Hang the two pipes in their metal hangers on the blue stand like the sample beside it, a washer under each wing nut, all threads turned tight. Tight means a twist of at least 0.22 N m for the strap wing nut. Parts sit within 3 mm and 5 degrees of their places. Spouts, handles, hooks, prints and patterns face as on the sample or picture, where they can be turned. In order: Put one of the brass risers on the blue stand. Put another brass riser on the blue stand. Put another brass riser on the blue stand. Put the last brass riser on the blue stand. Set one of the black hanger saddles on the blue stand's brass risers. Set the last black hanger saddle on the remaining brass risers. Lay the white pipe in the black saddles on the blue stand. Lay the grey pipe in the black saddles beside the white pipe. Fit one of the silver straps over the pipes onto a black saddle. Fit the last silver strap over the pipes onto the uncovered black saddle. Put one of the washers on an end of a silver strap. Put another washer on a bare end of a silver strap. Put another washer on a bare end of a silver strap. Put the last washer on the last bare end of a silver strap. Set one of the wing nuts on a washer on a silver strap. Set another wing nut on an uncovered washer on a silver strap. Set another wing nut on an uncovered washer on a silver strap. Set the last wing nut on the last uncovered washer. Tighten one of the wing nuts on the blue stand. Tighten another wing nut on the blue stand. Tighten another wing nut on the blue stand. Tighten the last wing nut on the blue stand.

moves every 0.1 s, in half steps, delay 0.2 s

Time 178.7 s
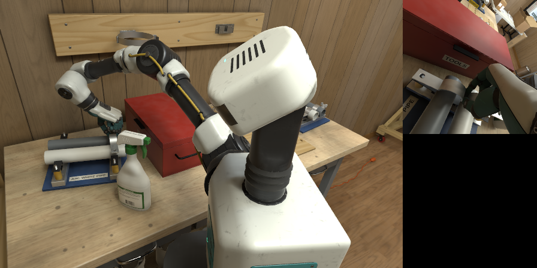C532 R428633456501600500596499528001t515536622i517559623m506545563r489542556l478542551e474556431

R505506496505504503500
R505506496505504503500
R505506496505504503500
R505506496505504503500
R505506496505504503500
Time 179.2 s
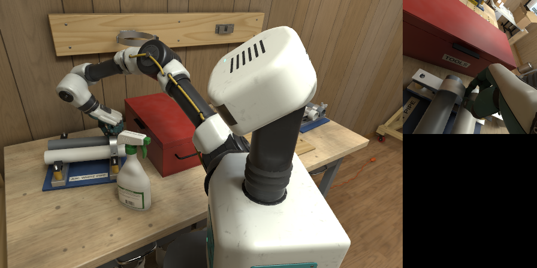C532 R429636456498600504597501525001t515536622i517559623m506545563r489542556l478542551e475556432

R502506497505504503500
R502508497
R504510498
R504512498502500501500
R504516498
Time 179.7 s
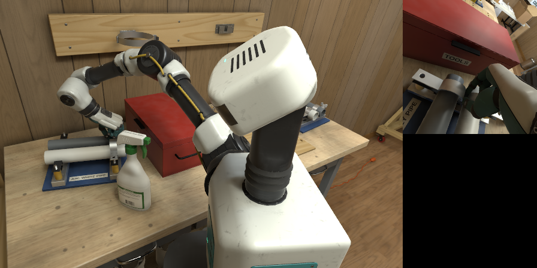C532 R429638456497600507597502522001t515536622i517559623m506545563r489542556l478542551e475556432

R504518498
R504512498
R501502498
hold
hold
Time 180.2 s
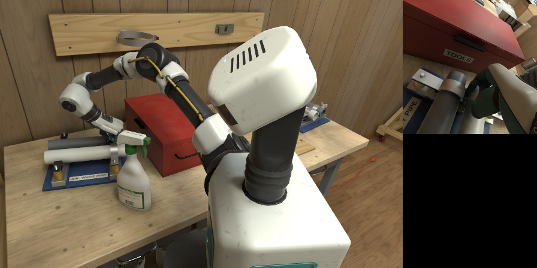C532 R429643456496600508597502522001t515536622i517559623m506545563r489542556l478542551e474558432

hold
Rt501511496i501489496m500500501r500500501l500500501
R504496498t501503499i500497499m500499505r500500503l501498502
Rt500494501i498505501m500499509r501498508l500499504
Rt500491502i498508502m500499505r500499506l501499505
Rt499490502i498510502m500500502r500499503l501499503
Rt499491502i499505501m500500502r500500502l500500502
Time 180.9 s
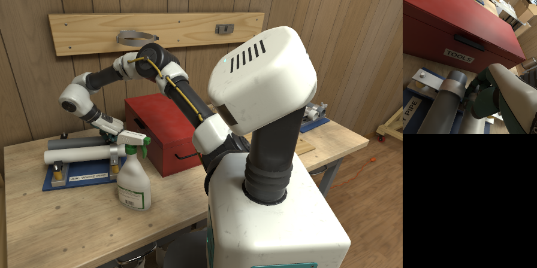C532 R429643456496600508597502522003t515534623i516561624m507543570r490541561l478540554e474558432

R501486498t500495501i500501500r500500502l500500502
R501464498t500499500m500500502r500500502
R502430494502504501500i500501500m500500502r500500502l500500502
R502396489501508503500i500501500m500500502r500499501
R501374479501520510500l501500501
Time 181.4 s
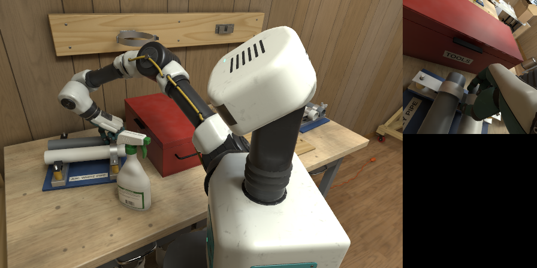C532 R429639456496600508597502522016t515524625i515568625m507543572r490541565l478540558e474557432

R500362467501536517500
R499364454502552523500l501499501
R499370442502564527500
R502386437498570529500
R506400435494572532500
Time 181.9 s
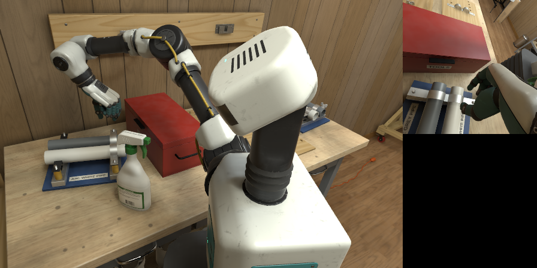C532 R428609449486598512599514495016t515525624i515569625m507543574r490540566l479539560e483546431

R510416437490570530500
R513426439489568528500
R515444448488556523500
R512460460489542517500
R509476475494524510500
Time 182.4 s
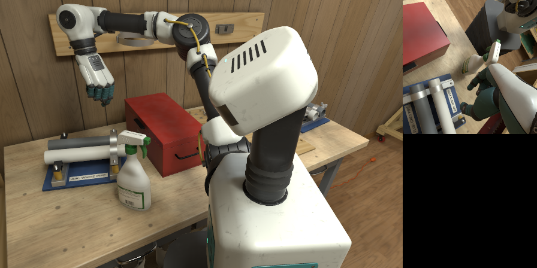C532 R428588435471594519574534442016t515525624i515569625m507543574r490540566l479539560e496539433

R503488488497512505500
hold
hold
hold
hold
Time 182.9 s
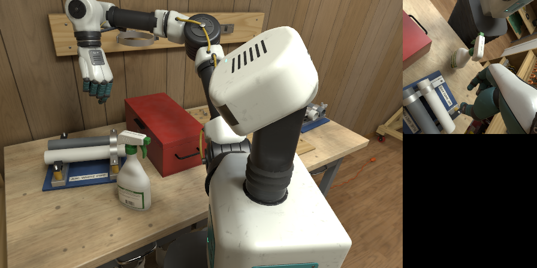C532 R429584431469593520562536430016t515525624i515569625m507543574r490540566l479539560e502539435

hold
B499499499
B496497495
R504496498 B491495489
R507496500 B486492482
B481488476
B477485471
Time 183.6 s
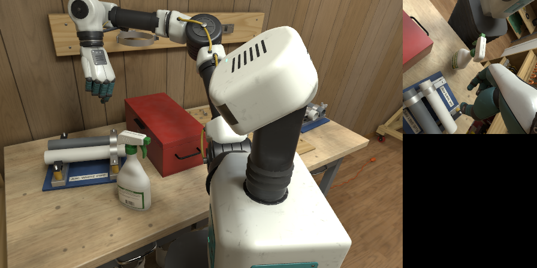C532 R432584433469593520561536429016t515525624i515569625m507543574r490540566l479539560e505539437

B472483466
B468482461
B465480457
B463478454
B461477451
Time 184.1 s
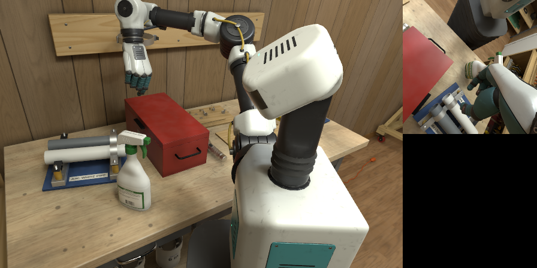C532 R457584453472593524552536423016t515525624i515569625m507543574r490540566l479539560e531539448

B458476448
B457475446
B456474445
B456474445
B456475446
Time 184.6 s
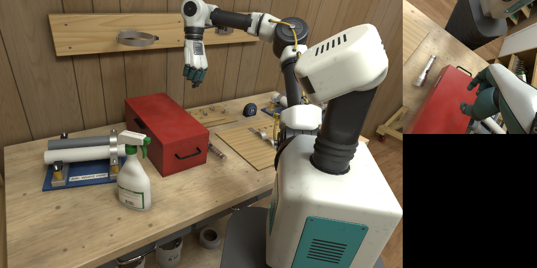C532 R502584477476593528537536414016t515525624i515569625m507543574r490540566l479539560e573539459

B457476447
B458476449
B461477452
B463478454
B467480458
